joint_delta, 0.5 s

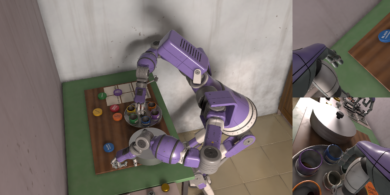R joints 109 66 -76 133 87 -58 0, 405 -115 69, 0 0 -100, 41 91 0, 49, tips 15 15 124, 23 79 125, 7 79 125, -10 40 66. L joints 129 71 -89 107 76 -62 30, 559 301 116, 0 0 -100, -99 17 0, 79, tips 15 1 125, 24 -93 126, 6 -94 126, -10 -40 66. Torso joints 326. Base. Camera 572 1262 1396, -10 -74 -67, -98 18 -5

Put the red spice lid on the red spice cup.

R523501521495518476528504t500497500i500503500m500503500r500501499 L500500500500500500500501t500500500i500500500m500500500r500500500 B500500500
